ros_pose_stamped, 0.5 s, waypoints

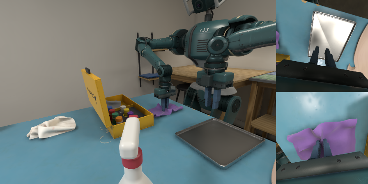R 369 54 14, 1 1 -100, 100 7 1, 11. L 349 325 127, 0 1 -100, -5 100 1, 20. Base. Camera 792 669 338, -38 -88 -29, -91 41 -6
right_pose: {position: {x: 0.3689, y: 0.0541, z: 0.0141}, orientation: {x: 0.681, y: 0.732, z: 0.004, w: 0.000}}
right_gripper: {position: 0.0107}
left_pose: {position: {x: 0.3495, y: 0.3252, z: 0.1267}, orientation: {x: -0.026, y: 1.000, z: 0.007, w: 0.002}}
left_gripper: {position: 0.0200}
base: {forward: 0.0000, left: 0.0000, turn_left: 0.000}

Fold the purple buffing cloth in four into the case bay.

right_pose: {position: {x: 0.3695, y: 0.0539, z: 0.0153}, orientation: {x: 0.681, y: 0.732, z: 0.004, w: 0.001}}
right_gripper: {position: 0.0011}
left_pose: {position: {x: 0.3499, y: 0.3253, z: 0.1265}, orientation: {x: -0.026, y: 1.000, z: 0.007, w: 0.002}}
